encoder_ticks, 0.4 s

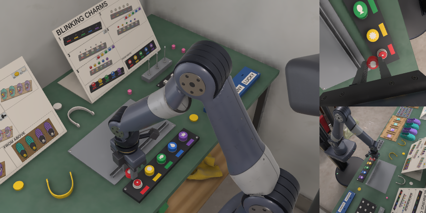R joints -9 38 99 -1 43 -70, 464 61 858, 0 -1 -100, -98 18 0, 29. Torso joints 490. Base. Camera -52 570 1874, 43 -55 -71, -79 -62 0
1948,2485,3173,2038,2535,1249,29,490,0,0,2048

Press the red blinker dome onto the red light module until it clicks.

1936,2466,3237,2035,2495,1021,20,490,0,0,2048
